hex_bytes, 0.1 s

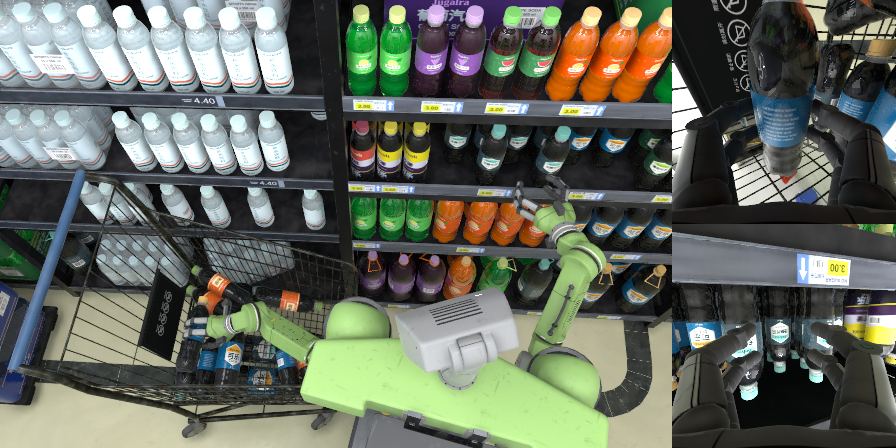R 434 1284 767, -21 26 94, -98 0 -22, 60, tips 19 -38 147, 18 38 146, -18 37 147, -18 -37 146. L -525 1727 530, -83 56 -5, 56 82 -9, 56, tips 18 34 146, 18 -38 146, -18 -37 146, -18 34 146. Base. Camera 2432, -5 88 47, 100 5 0

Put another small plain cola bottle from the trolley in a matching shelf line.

8008008008008008008798008008008008008008008008008008008008057ED7E3800800800AC0800800800800800800800800800800800800800800800
